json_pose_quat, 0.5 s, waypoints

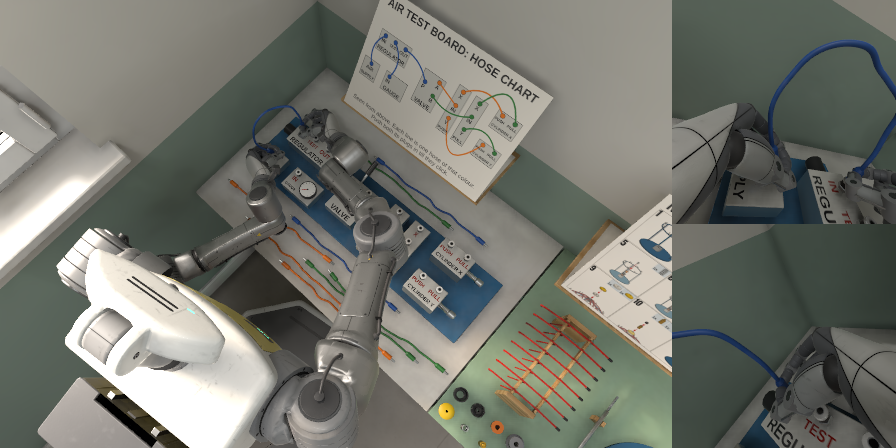R 660 288 807, -30 82 -49, 95 30 -8, 0, tips 18 39 121, 19 62 123, 7 49 68, -11 47 60. L 563 315 793, 83 2 -55, 3 -100 1, 0, tips 19 -46 121, 20 -55 123, 7 -49 68, -11 -47 60. Base. Camera 182 -265 2036, 22 23 -95, 56 -83 -7
{"right": {"position": [0.660, 0.288, 0.807], "rotation": [0.426, -0.528, -0.683, -0.272], "gripper": 0.000, "thumb": [0.018, 0.039, 0.121], "index": [0.019, 0.062, 0.123], "middle": [0.007, 0.049, 0.068], "ring": [-0.011, 0.047, 0.060]}, "left": {"position": [0.563, 0.315, 0.793], "rotation": [0.001, -0.880, -0.017, -0.474], "gripper": 0.000, "thumb": [0.019, -0.046, 0.121], "index": [0.020, -0.055, 0.123], "middle": [0.007, -0.049, 0.068], "ring": [-0.011, -0.047, 0.060]}, "base": [0.000, 0.000, 0.000]}

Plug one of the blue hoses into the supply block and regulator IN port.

{"right": {"position": [0.660, 0.286, 0.798], "rotation": [0.424, -0.531, -0.684, -0.268], "thumb": [0.021, 0.065, 0.109], "index": [0.024, 0.037, 0.107], "middle": [0.007, 0.048, 0.068]}, "left": {"position": [0.564, 0.316, 0.792], "rotation": [0.001, -0.881, -0.017, -0.473], "gripper": 0.001, "thumb": [0.022, -0.072, 0.107], "index": [0.025, -0.032, 0.105], "middle": [0.007, -0.049, 0.067], "ring": [-0.011, -0.046, 0.060]}}
